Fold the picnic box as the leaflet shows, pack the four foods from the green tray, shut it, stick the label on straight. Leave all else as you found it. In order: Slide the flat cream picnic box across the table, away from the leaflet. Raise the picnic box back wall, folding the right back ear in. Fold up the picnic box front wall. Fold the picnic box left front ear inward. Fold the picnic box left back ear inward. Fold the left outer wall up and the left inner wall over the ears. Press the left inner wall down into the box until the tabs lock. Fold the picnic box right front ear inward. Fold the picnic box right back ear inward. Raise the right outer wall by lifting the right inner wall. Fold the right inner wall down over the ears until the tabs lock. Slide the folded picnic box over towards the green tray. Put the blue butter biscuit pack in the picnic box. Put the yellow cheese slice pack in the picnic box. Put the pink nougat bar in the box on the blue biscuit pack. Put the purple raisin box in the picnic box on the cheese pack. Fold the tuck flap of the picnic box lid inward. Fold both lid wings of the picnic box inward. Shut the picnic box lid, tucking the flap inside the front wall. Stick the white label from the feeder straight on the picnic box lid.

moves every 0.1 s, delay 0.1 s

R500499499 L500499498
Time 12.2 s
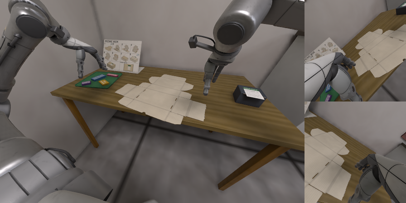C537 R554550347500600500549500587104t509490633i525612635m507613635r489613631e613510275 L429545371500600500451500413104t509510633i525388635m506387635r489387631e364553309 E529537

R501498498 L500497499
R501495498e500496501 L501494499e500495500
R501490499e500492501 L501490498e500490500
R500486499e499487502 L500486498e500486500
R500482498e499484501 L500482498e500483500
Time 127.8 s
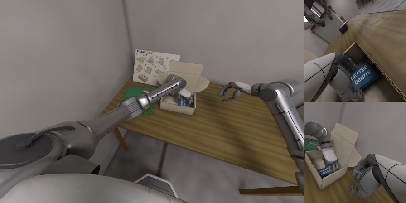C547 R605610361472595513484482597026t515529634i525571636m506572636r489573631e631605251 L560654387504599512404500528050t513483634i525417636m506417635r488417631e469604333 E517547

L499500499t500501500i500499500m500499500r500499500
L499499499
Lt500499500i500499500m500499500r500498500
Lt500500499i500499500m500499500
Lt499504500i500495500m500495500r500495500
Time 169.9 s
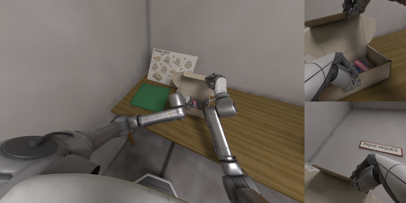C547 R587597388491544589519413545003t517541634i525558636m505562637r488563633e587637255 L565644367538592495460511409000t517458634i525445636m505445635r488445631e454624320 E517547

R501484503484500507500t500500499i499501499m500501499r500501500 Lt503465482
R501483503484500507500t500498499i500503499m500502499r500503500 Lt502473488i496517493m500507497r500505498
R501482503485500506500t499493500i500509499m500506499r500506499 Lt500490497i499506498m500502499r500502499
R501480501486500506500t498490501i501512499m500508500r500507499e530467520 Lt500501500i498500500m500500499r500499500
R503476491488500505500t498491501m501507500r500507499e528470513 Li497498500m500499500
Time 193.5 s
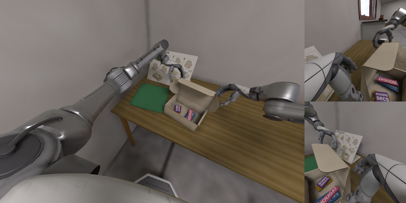C547 R595608355452587511510493599066t512510634i525592635m506591635r488592631e648533247 L542608402519587454404508475065t512490634i525408636m507409635r489408631e457573350 E517547

R481502499500502500500 L500502480500497500500
R480502499500504500500e500516507 L500502479500495500500e480515497
R480502500501506500500e500518507 L502502480500495499500e482514497
R481503499502505499500 L502503481501495498500t500499499e484515496
R483505497503504498500 L500505482502496497500
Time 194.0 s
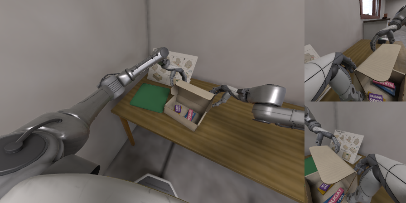C547 R586610356453587515517492598066t512509634i525592635m506591635r488592631e648541250 L545610392522587456405508468066t512491634i525408636m507409635r489408631e447581348 E517547

R485507493505502496500 L495507483504498495500
R486510488507500495500 L490509484506500493500
R486512486508500494500t500502500 L487511485507500493500t500498500
R487513486509501493500 L487513486507499493500
R489514487509501493500 L488514488507498492500t500498501
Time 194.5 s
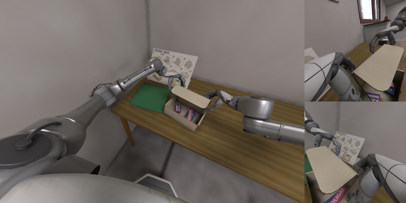C547 R579615352462589526518479596067t512509634i525592635m506591635r488592631e649554249 L541615384532589467408521467066t512490633i525408636m507409635r489408631e434593343 E517547

R490516487509502494500 L489515489507498492500
R492515488508504495500t500502500 L490514491506496492500
R495513490508507497500 L491513493504493492500
R498511491508511500500 L491510497501489492500i500501500
R501508491508514503500 L491507500499486492500
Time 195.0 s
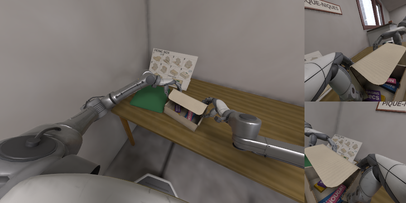C547 R576622347473586543524463590065t512511634i525592635m506591635r488592631e648570245 L537623381547586480415538462065t512489634i525407635m507409635r489408631e422606333 E517547

R502507492508516504500e492531496 L492506501497484492500
R502507492508517504500 L493506501497483491500i500502500
R502506493508517504500 L492507502497483491500
R502506493508517504500 L492507501496483491500t500500499
R502507494507516504500t500499500 L494506501496483492500
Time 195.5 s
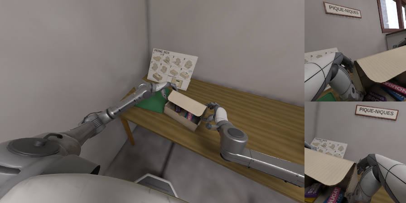C547 R578625344483576562553453571065t512511634i525592635m506592636r488592631e644588242 L533625383564576493437547438065t512489634i525408635m507408635r489408631e419621319 E517547

R501507494507515504500e484529504 L495506501497484493500
R501504496505512503500 L496505501498488494500t500501500i500502500
R500503497503508501500 L497503500499493496500t500501500
Rt500499500 L498502500499496498500t500501500
hold
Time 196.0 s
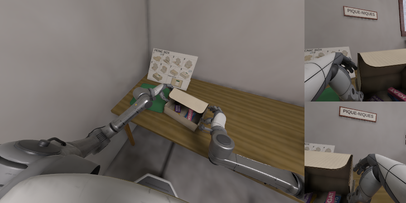C547 R580627342493569572569451554066t512511634i525592635m506592636r488592631e637601242 L531627384573569504457550424065t512489633i525408635m507408635r489408631e426634303 E517547

R499500499500500500500 Li500502499
Ri500498500 L500499499
Li500502500
L500499499500501501500
R499500499499499500500 L499500498500502501500
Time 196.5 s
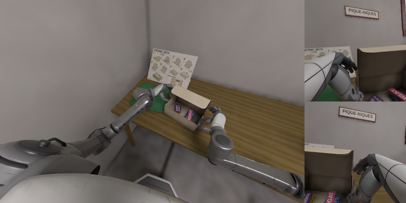C547 R580627342493569572569451553066t512510634i525593635m506592636r488592631e637602242 L531627384573568504458549424065t512490633i525409635m507408635r489408631e427635302 E517547

R498501498497496501500i500498500 L498501497499504502500
R498502496495493503500 L496503497497507504500
R498504493494489504500 L494505497495510506500
R498506492492487504500i501497501 L493506497494512508500
R498508492491486504500 L493506497494514509500i501502501
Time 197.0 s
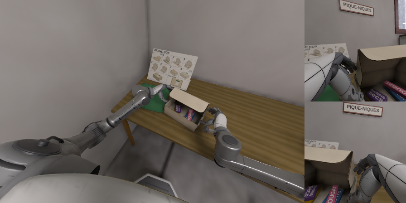C547 R579629340482574565564458565066t512510634i524593635m506592636r488592631e640597239 L529629383567573492446542427065t512490633i524408635m507408635r489408631e420629309 E517547

R499508493490485505500i502496501e515469491 L493508498494514509500
R500508494490485505500i502497500e514467493 L493508499494514508500
R501508494491486505500 L494508500494514508500i502502500
R501507495493489504500 L495505500495511507500
R501503497495492503500 L497503499496508505500i501500500
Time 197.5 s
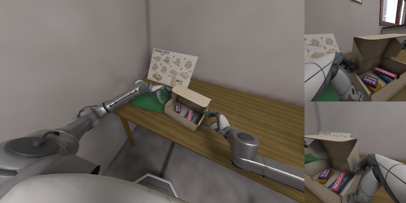C547 R578635335461581544547476585065t512510634i525589636m506592636r488592631e648582233 L525635381551580469424524440064t512490633i525410636m507408635r489408631e414614324 E517547

R500500498
Ri501501500 Li500499500
Ri500502500 Li500498499
Ri500502499
Ri500502499 Li500498500
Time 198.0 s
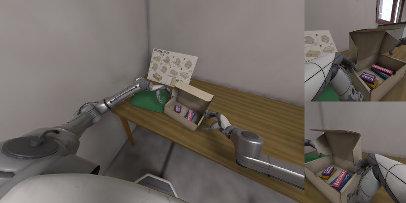C547 R578635335457581540543480588065t512510634i526590636m506592636r488592631e649578232 L524635381546581464420520443064t512490633i525410636m507408635r489408631e415610327 E517547

hold
Ri500502500
R501499498 L498499501i500499500
R504499496 L495499503
R508499493 L490499506
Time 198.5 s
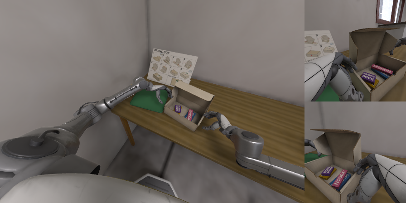C547 R579635334457581540543480588066t512510634i525592635m506592636r488592631e649578231 L524635381547581464420520443065t512490633i525408635m507408635r489408631e415610327 E517547

R513498489 L485498510
R517496487500499499500 L484496514500501500500
R518493488499498499500 L485494516
R519486497498496499500i500499501e506471494 L492486519501503502500i500501500
R518476510497493498500e506462506 L505475520502507504500
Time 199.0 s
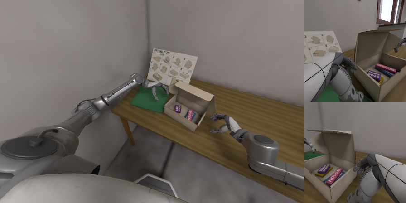C547 R586634329457582539542480589066t512510634i525592635m506592636r488592631e651572223 L517634388546581464420521444065t512490633i525408635m507408635r489408631e413607329 E517547

R517469520496491497500e504460515 L516469520503510505500
R514467525496489497500e502460522 L523468517503511505500
R507470527497488497500 L526470511503511504500
R501474527497488497500 L526474505503511504500
R496479526497489497500 L526480501503511503500
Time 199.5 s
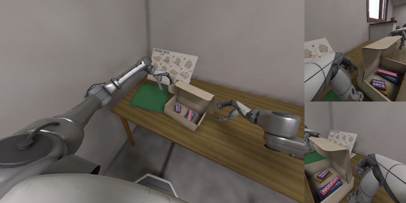C547 R594618341455586524522485596066t512510634i525591636m506592636r488592631e652551230 L527618397532586460409516462065t512490633i525409635m507408635r489408631e428592343 E517547

R494483525498490496500 L525483499503511502500
R494487520499491497500 L520487498502509502500
R495490514499494498500 L514491498501506502500
R497493507499497498500 L507495498501504501500
R498497502500499499500
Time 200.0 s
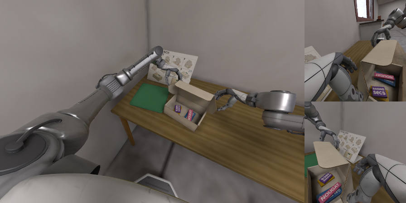C547 R592611351456589513505488599066t512510634i525591636m506592636r488592631e649537245 L538611397521588458403512478065t512490633i525409635m507408635r489408631e445582348 E517547

hold
L498499499
L499499499
R497498500 L500499497
R493498501500499500500 L502498495
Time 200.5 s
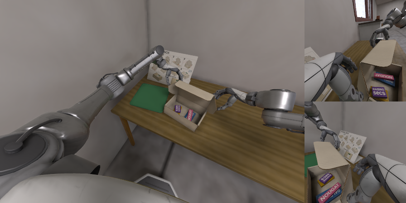C547 R592611352456589513505488599066t512510634i525591636m506592636r488592631e649536246 L538611397521589459403513479065t512490633i525409635m507408635r489408631e446581348 E517547

R489497502 L504497491
R485498503501500499500 L505498487501500499500
R483499504502502499500 L506499484501498498500t500500501
R482499505502504499500e498513512 L507499483501496498500
R483500504503505498500t500501500 L507500483502496497500
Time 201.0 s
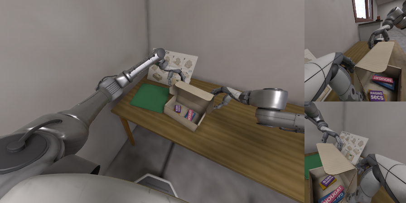C547 R586611354457589515506486599067t512509634i525591636m506592636r488592631e648538249 L541611391523589460404514477066t512491634i525409635m507408635r489408631e444584347 E517547

R484501502505504497500t500502500 L504501485503496496500
R486504497505503497500 L499504486504497495500
R488507492505502497500 L493507486505499495500t500498500
R488510488506500496500t500503500 L490510487505500495500t500498500
R489511487506500495500 L489511488505500495500t500498500
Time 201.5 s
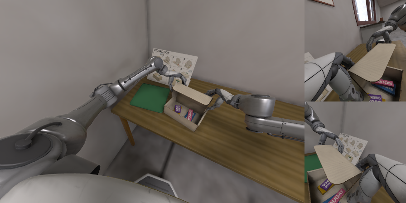C547 R579614353463590525511477597067t512509634i525591636m506592636r488592631e649548250 L542614384531590468406523474066t512491634i525409635m507408635r489408631e436593343 E517547

R490512488506500495500 L489512488505500495500
R491513489506500495500 L490513489505500495500t500498499
R491514490506500495500 L491514490506500495500
R492515490506500495500 L491515491506500495500
R493515491506500495500i500500499e498521499 L492515492506500495500t500498500
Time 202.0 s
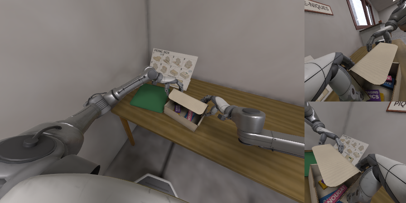C547 R575621348472589535508465594066t512510634i525592636m506592636r488592631e649560248 L537621379540589478409535477066t512490633i525408635m507408635r489408631e426603336 E517547

R494515492506500496500e497519500 L493515493506500495500
R495513494505500496500e497517500 L494513494504500496500
R496509496503500497500i499499500 L496509496503500497500i499503500
R497505497i499498500 L498505497
hold
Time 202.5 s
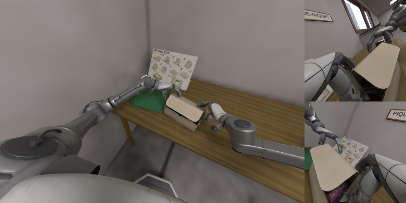C547 R573627345478588543505457590066t512510634i525593635m506592636r488592631e648569247 L535627377547587486412544480066t512490634i525406635m507408635r489408631e421610329 E517547

L499501499i500504500
Ri500497501 Lt500498501
hold
R500499500t500500501i500499501m500502500r500502500 L499499499t500500501i499503500m500498500r500498500
R503497499t500499500 L499497501t499504500i499499501m500495500r500495500
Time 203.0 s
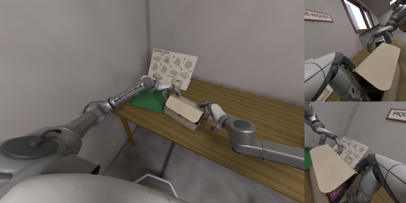C547 R573628345478588543505457590066t512510634i525592636m506592636r488592631e648570247 L535628377546587486412543480066t512490634i525407635m507408635r489408631e421611329 E517547

R506495498t500499500 L498493503t499508500i499494501m500492500r500492500
R512491496i500501500 L497488506t498512499i500490500m500491500r500491500
R518487494i500500499 L497483509t499507499i500492499
R522486493i500500499 L497480510i501496499
R523489494500500501500 L497479509500499501500
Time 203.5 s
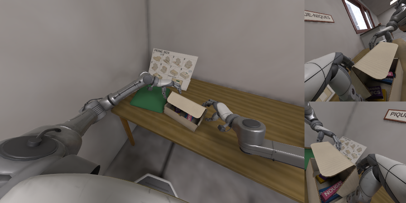C547 R580623343478588543505457590069t512509634i525593635m506594636r488594631e650565242 L534622381546588486412543480088t510501634i524397635m507398635r489397631e421608331 E517547

R526500500499502504500 L499476505498497504500
R529513506498505508500e501506489 L501473501496495507500
R532527511497507512500e498519494 L504471496494493510500
R532536515496508514500e495533496 L506471493493491512500
R524537517496508513500e492539502 L507470491493491513500
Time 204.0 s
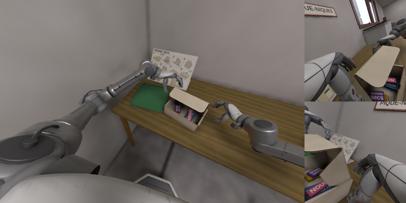C547 R595630346469586541518462591069t512509634i525593635m506594636r488594631e651565233 L535609382536592483410530469088t510501634i525397635m507397635r489397631e422599338 E517547

R513533518497507510500e490537508 L508471489492491513500
R496528519499504506500e489532517 L512475486493490513500
R483523519500502502500e488527523 L517482481494490512500
R483515515 L523490475495491511500
R488509509 L530496470495491511500
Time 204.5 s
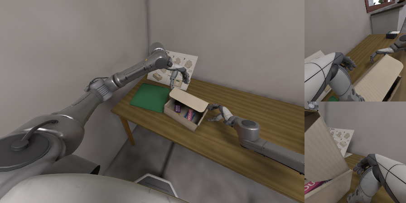C547 R596646356461582541530469590069t512509634i525593635m506594636r488594631e646583238 L541596374518595475413503451088t510501634i525397635m507397635r489397631e432585346 E517547

R493503503 L534501465496490511500
L536503463497490511500
L536506464497491510500
L535508466497493508500
L528511472499496504500
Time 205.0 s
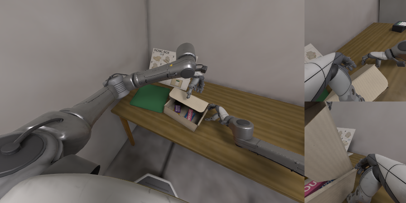C547 R594648358461583541530469590069t512509634i525593635m506594636r488594631e644586241 L558598357504595470424484437088t510501634i525397635m507397635r489397631e454580348 E517547

L520512480500498501500
R498499500 L510508489
hold
hold
hold
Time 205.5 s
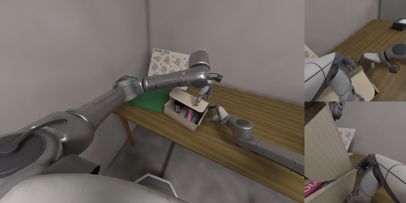C547 R594648358461583541530469590069t512509634i525593635m506594636r488594631e644586242 L568603348501595469427480435088t510501634i525397635m507397635r489397631e464582346 E517547

R497499497 L499502499e499498501
R494500495 L499505499e498501500
R493500494 L498510500501500499500
R493500494 L498515500502500498500
L497518499503501497500
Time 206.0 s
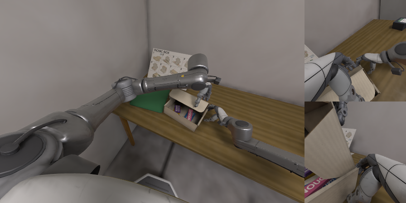C547 R592648357461582541530469590069t512509634i525593635m506594636r488594631e644586241 L568606348502595470427481434088t510501634i525397635m507397635r489397631e463583346 E517547

L496518497505501496500
L495519495508500494500
L493519493510499492500t500499500
L494519493510500491500
L496519496510500491500
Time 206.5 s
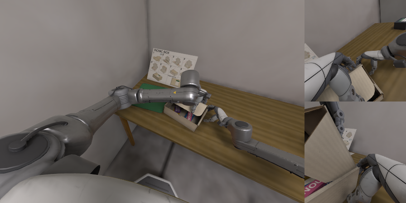C547 R591648356461583541530469590069t512509634i525593635m506594636r488594631e644586241 L566617347513598483426498433089t510502633i525397635m507397635r489397631e457593343 E517547

L500520500508500493500
L503520503506500495500t500498501m499501501
L503520504505500496500
L502519503504500496500
L500518501502500497500m500502500
